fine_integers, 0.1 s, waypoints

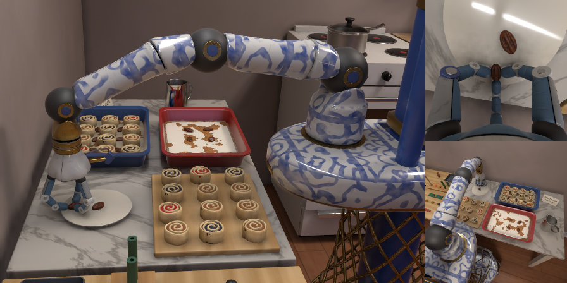R 694 93 9, -1 0 -100, 24 97 -1, 20, tips 0 -19 132, 15 9 132, -15 9 132. Base. Camera 539 1087 631, -14 -90 -41, -99 13 5
69390,9315,894,-3781,-31135,72,1976,0,-1866,13234,1541,908,13223,-1466,880,13209,0,0,0

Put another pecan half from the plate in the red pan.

69358,9276,826,-3985,-31115,59,439,0,-1744,13068,1223,706,13061,-1216,753,13044,-2,-2,-2
